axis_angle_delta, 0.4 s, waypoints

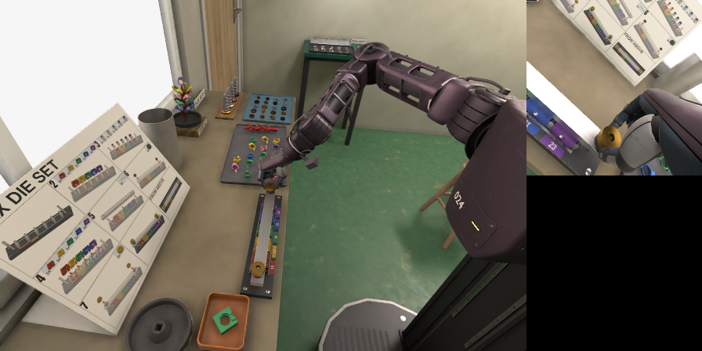R 474 -203 69, 0 0 -100, 100 6 0, 11, tips 10 23 104, 13 55 105, 6 37 53, -8 34 48, -18 34 44. Camera 444 369 568, 7 -77 -63, -99 -12 3

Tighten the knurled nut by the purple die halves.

position: -0.1 0.1 -0.1; rotation: 0.00 0.01 -1.00 40.8; gripper: 0.0; thumb: 0.7 3.0 -1.3; index: 0.5 -3.0 -1.5; middle: 0.0 0.1 -0.1; ring: -0.1 0.1 -0.1; little: 0.0 0.0 0.0
